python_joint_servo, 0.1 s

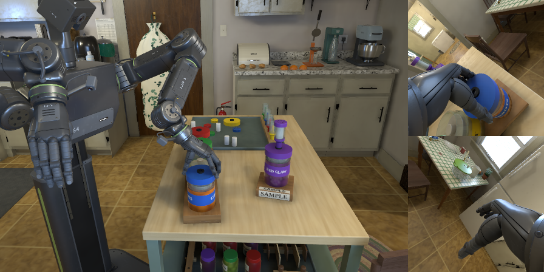R joints 156 54 -140 118 86 -81 88, 478 -309 1185, 0 0 -100, 79 -62 0, 81, tips 13 -10 103, 18 89 104, 3 90 105, -11 90 102, -24 88 86. L joints 117 15 -127 108 70 -69 120, 522 59 996, 0 0 -100, -92 -39 0, 81, tips 11 11 103, 17 -88 105, 3 -87 105, -11 -83 103, -23 -81 89. Torso joints 747. Base. Camera 957 -577 1447, -51 77 -39, 84 54 -2
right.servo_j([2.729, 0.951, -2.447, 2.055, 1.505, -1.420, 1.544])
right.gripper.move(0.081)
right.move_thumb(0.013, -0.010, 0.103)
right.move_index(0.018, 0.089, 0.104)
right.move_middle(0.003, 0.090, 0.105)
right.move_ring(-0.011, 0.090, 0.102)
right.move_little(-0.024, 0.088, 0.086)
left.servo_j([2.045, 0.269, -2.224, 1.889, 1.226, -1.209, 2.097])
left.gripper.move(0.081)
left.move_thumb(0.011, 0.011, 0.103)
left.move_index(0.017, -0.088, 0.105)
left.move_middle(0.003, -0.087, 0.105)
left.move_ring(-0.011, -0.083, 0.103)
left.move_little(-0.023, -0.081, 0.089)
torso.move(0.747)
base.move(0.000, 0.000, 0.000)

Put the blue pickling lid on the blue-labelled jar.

right.servo_j([2.727, 0.949, -2.446, 2.053, 1.506, -1.419, 1.543])
left.servo_j([2.048, 0.328, -2.240, 1.939, 1.131, -1.094, 1.954])
left.gripper.move(0.069)
left.move_thumb(0.013, -0.014, 0.107)
left.move_index(0.018, -0.080, 0.107)
left.move_middle(0.004, -0.078, 0.106)
left.move_ring(-0.010, -0.080, 0.103)
left.move_little(-0.023, -0.081, 0.090)
